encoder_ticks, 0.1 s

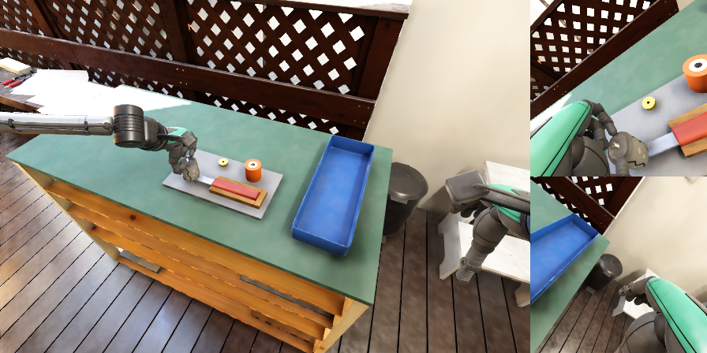R joints 74 60 -64 109 59 -70 38, 555 -215 197, 0 0 -100, 99 17 0, 96, tips 15 -12 123, 21 106 124, 4 106 126, -13 107 122, -28 104 102. L joints 78 76 -91 110 40 -56 73, 518 360 72, 2 1 -100, -94 -34 -2, 18, tips 16 -24 106, 17 -70 108, 6 -43 74, -10 -40 66, -21 -39 59. Torso joints 239. Base. Camera 235 -81 541, 56 38 -74, 56 -83 -1
2894,2728,1324,3291,2716,1255,2486,96,15,-12,123,21,106,124,4,106,126,-13,107,122,-28,104,102,2939,2913,1011,3304,2503,1409,2877,18,16,-24,106,17,-70,108,6,-43,74,-10,-40,66,-21,-39,59,239,0,0,2048

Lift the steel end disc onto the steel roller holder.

2894,2727,1324,3289,2716,1254,2486,96,15,-12,123,21,106,124,4,105,125,-13,107,122,-28,104,102,2937,2911,1009,3302,2502,1411,2878,16,17,-25,106,18,-67,108,6,-43,74,-10,-40,66,-21,-39,59,239,0,0,2048
